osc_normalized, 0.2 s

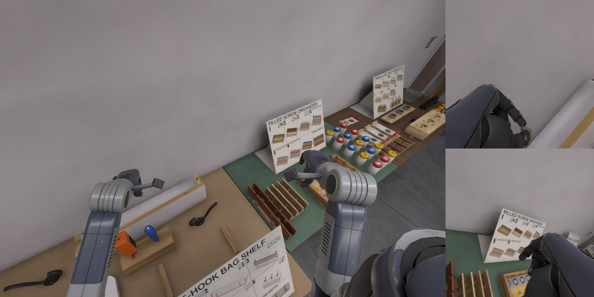R 427 -343 1218, 25 -9 -96, 91 -33 27, 42, tips 15 8 125, 15 86 126, 6 44 74, -10 40 66, -21 39 59. L 524 196 1132, 14 4 -99, -98 -12 -15, 0, tips 15 -35 124, 16 -55 125, 6 -44 69, -10 -41 62, -21 -40 56. Base. Camera 112 -16 1706, 69 -14 -71, -20 -98 0

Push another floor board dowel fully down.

[0.000, 0.000, 0.000, 0.000, 0.000, 0.000, 0.14, 0.000, 0.000, 0.000, 0.000, 0.000, 0.000, 0.000, 0.000, 0.000, 0.000, 0.000, 0.000, 0.000, 0.000, 0.000, 0.143, -0.235, -0.133, 0.002, 0.046, -0.081, 1.00, 0.000, 0.000, 0.000, 0.000, 0.000, 0.000, 0.000, 0.000, 0.000, 0.000, 0.000, 0.000, 0.000, 0.000, 0.000, 0.000, 0.000, 0.000]
